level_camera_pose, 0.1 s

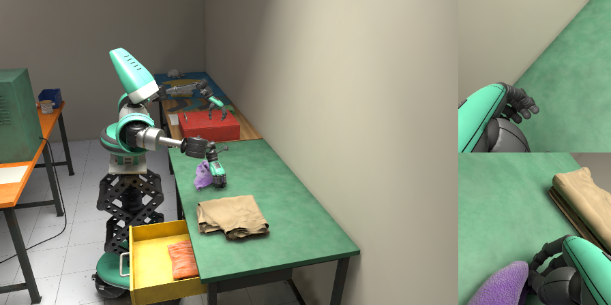R -42 1025 1726, -4 100 4, 52 5 -85, 0, tips 21 56 119, 21 72 124, 4 44 124, -13 56 122, -28 58 109. L -69 768 2097, -8 100 -6, -100 -7 7, 56, tips 15 -11 124, 21 -82 125, 4 -82 125, -13 -82 122, -28 -85 109. Base. Camera 1841, 0 43 90, 100 -1 0
R490756681496600504552505415000t500500500i500500500m500500500r500500500l500500500 L483692774492600494400493507056t500500500i500500500m500500500r500500500l500500500 B500500500

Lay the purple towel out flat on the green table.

R490756681496600504552506415000t499519488i499487497m501494496l500501500 Lm500501500
